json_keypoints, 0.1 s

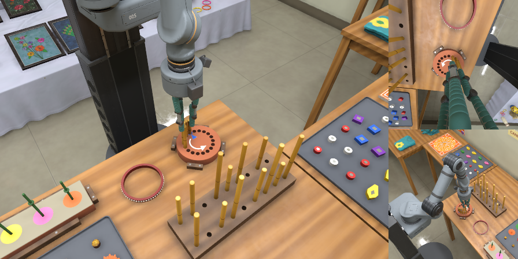R 448 -79 147, 1 0 -100, -65 -76 -1, 24. Base. Camera 879 -428 752, -49 44 -75, 67 74 -1
{"arm": {"points": [446.0, -79.1, 267.4, 461.8, -62.3, 147.6, 433.4, -95.6, 147.2]}, "base": [0.0, 0.0, 0.000]}

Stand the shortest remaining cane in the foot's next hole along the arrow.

{"arm": {"points": [471.5, -69.8, 293.8, 487.1, -52.8, 174.1, 459.0, -86.4, 173.6]}}
